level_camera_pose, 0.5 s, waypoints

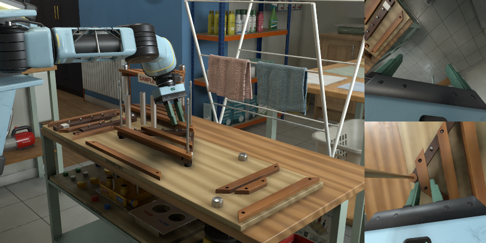R -17 428 1421, 29 90 -32, -74 0 -67, 25. L -622 237 1707, 0 100 1, -98 0 20, 110. Base. Camera 510, 0 29 96, 100 0 0
R496607605529590468426500433025 L344559677500600501402500520110 B500500500

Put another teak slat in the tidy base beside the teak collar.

R495610605530590468426500432000
